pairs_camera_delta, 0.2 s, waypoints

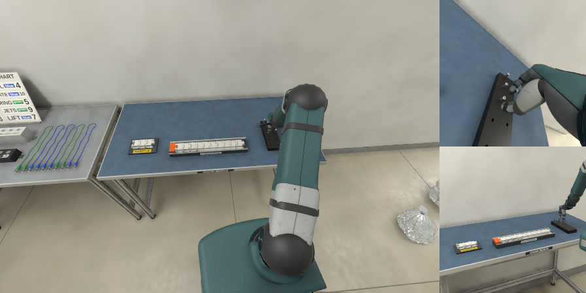R 285 -109 1051, 7 52 85, 17 -85 51, 19, tips 15 23 125, 16 71 125, 6 44 74. Base. Camera 1713, 0 -61 -79

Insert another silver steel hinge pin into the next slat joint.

position x=+6 y=+3 z=+6 rotation rx=+1.0 ry=+0.2 rz=+4.3 grip=+1 thumb thumb_x=+0 thumb_y=+0 thumb_z=+0 index index_x=+0 index_y=+0 index_z=+0 middle middle_x=+0 middle_y=-1 middle_z=-1
